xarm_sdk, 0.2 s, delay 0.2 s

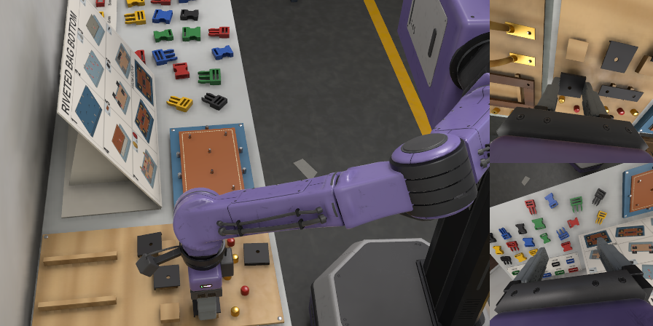R 598 -265 1104, 0 0 -100, 0 100 0, 94. L 542 407 886, 0 0 -100, 9 -100 0, 44. Base. Camera 510 1043 1848, -3 -70 -71, -100 4 1
right.set_servo_cartesian([597.9, -265.4, 1103.6, -180.0, 0.0, -180.0])
right.set_gripper_position(850)
left.set_servo_cartesian([541.6, 406.6, 886.4, -179.9, 0.2, 5.1])
left.set_gripper_position(400)
base.move(0.0, 0.0, 0.0)

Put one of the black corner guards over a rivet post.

right.set_servo_cartesian([597.5, -265.9, 1103.7, -180.0, 0.0, -180.0])
left.set_servo_cartesian([548.0, 338.0, 917.5, -180.0, 0.1, 29.1])
left.set_gripper_position(309)
